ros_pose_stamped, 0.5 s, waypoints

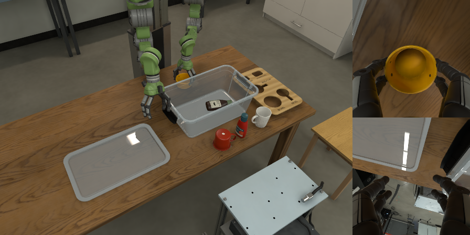R 499 -460 986, 33 -20 -92, 3 98 -20, 93, tips 18 -54 146, 18 54 147, -18 54 147, -18 -54 147. L 246 -36 796, 1 -9 -100, -95 -31 2, 89, tips 18 54 147, 18 -51 147, -18 -51 147, -18 51 147. Base. Camera 1259 -1037 1939, -51 47 -72, 68 73 0
right_pose: {position: {x: 0.4993, y: -0.4600, z: 0.9859}, orientation: {x: -0.001, y: 0.980, z: -0.103, w: 0.168}}
right_gripper: {position: 0.0926}
right_thumb: {thumb_x: 0.0184, thumb_y: -0.0542, thumb_z: 0.1463}
right_index: {index_x: 0.0184, index_y: 0.0543, index_z: 0.1467}
right_middle: {middle_x: -0.0184, middle_y: 0.0543, middle_z: 0.1467}
right_ring: {ring_x: -0.0184, ring_y: -0.0543, ring_z: 0.1467}
left_pose: {position: {x: 0.2457, y: -0.0357, z: 0.7965}, orientation: {x: 0.808, y: -0.587, z: 0.031, w: 0.033}}
left_gripper: {position: 0.0890}
left_thumb: {thumb_x: 0.0184, thumb_y: 0.0539, thumb_z: 0.1468}
left_index: {index_x: 0.0184, index_y: -0.0511, index_z: 0.1466}
left_middle: {middle_x: -0.0184, middle_y: -0.0511, middle_z: 0.1465}
left_ring: {ring_x: -0.0184, ring_y: 0.0509, ring_z: 0.1466}
base: {forward: 0.0000, left: 0.0000, turn_left: 0.000}

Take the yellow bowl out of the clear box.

right_pose: {position: {x: 0.4992, y: -0.4604, z: 0.9854}, orientation: {x: 0.002, y: 0.980, z: -0.102, w: 0.172}}
right_gripper: {position: 0.0930}
right_index: {index_x: 0.0184, index_y: 0.0547, index_z: 0.1463}
right_middle: {middle_x: -0.0184, middle_y: 0.0547, middle_z: 0.1463}
right_ring: {ring_x: -0.0184, ring_y: -0.0547, ring_z: 0.1463}
left_pose: {position: {x: 0.2457, y: -0.0357, z: 0.7905}, orientation: {x: 0.805, y: -0.592, z: 0.030, w: 0.034}}
left_gripper: {position: 0.0740}
left_thumb: {thumb_x: 0.0184, thumb_y: 0.0509, thumb_z: 0.1468}
left_index: {index_x: 0.0184, index_y: -0.0471, index_z: 0.1466}
left_middle: {middle_x: -0.0184, middle_y: -0.0461, middle_z: 0.1465}
left_ring: {ring_x: -0.0184, ring_y: 0.0460, ring_z: 0.1467}
